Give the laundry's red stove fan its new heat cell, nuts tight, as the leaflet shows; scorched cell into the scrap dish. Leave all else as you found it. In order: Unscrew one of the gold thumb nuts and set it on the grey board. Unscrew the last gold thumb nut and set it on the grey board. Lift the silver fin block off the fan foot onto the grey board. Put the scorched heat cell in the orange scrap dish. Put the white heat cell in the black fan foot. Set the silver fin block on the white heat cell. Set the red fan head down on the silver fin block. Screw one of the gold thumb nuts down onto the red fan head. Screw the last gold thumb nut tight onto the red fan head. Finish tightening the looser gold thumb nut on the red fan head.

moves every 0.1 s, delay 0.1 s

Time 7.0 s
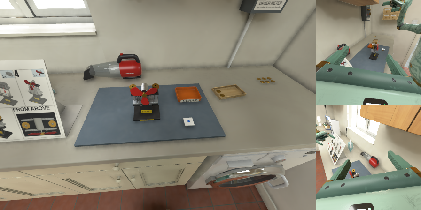C546 R518496332422518560550460577110e607541296 L399534315588510547543525413105e369576238 E495546

R487533509456513503500 L536510515493503505500
R488534509455517503489 L541512518491503506488
R489534507456521502500 L545512519491504506500e502493524
R489533506458523500491 L545512518491504506489e505494529
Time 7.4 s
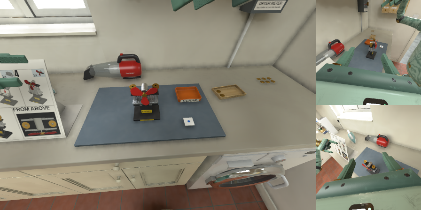C546 R512510336432551553567514573080e600534301 L415538322588522541537519409079e369573243 E495546

R489533507461526498500 L545512519491503507500e508495532
R489533507462529497490 L545512519492503507489
R490532507465532495500 L545512518492503506500
R490531506467534493490 L544512518491503506491
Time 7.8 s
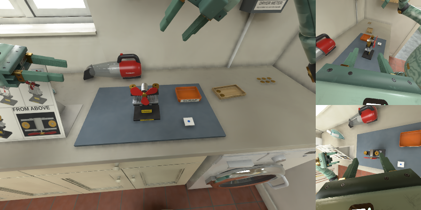C546 R507524339452580537588542524061e589528307 L434543330588535532531510405057e372570256 E495546

R490530506470536491500 L540511516492503506500
R490530506473538489490 L534509514493503505497
R490530506476539487500 L525506510495502503500
R490528505479538486495 L516503506497501502500
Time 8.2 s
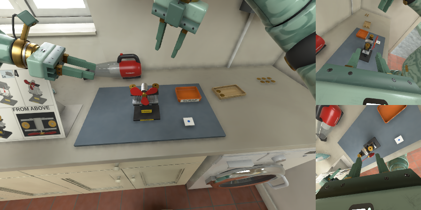C546 R503537342479596516587526459041e575521310 L450548337586545523525501403045e379568270 E495546

R492522504485532487500e467485500 L508501503
R495515503491523489500e475485497 Le503501503
R499507501496512494500
L501500499
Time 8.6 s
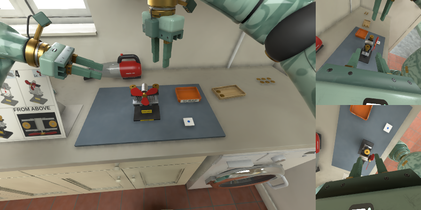C546 R500546344500600500564500423036e561515311 L453549338586547522525500403045e382567274 E495546

hold
R500499499
hold
hold
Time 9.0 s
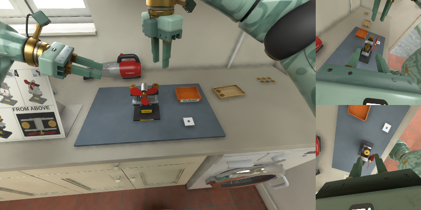C546 R500546344500600500563500423036e559515310 L453548338586547522525500403045e382567274 E495546

L506510501501499498500
L513521503502498495497
L519530504502498492500
L520533505502498491500
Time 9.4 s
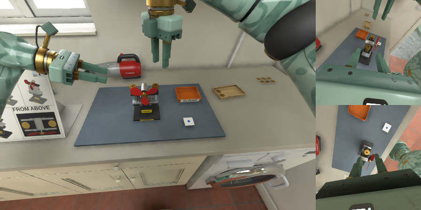C546 R500546344500600500564500423036e559515310 L456554339587542524527500404042e383572272 E495546

L520533505503498491500
L517529504503498492500
L513522503502498494500e515523491
L509515502501499496500
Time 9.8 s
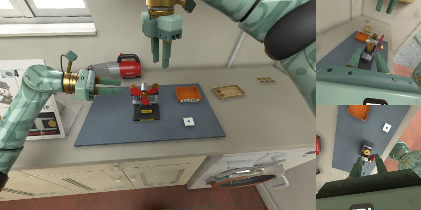C546 R500546344500600500564500423036e559515310 L464566341591531527529500404042e389585268 E495546

L505508501
hold
hold
hold
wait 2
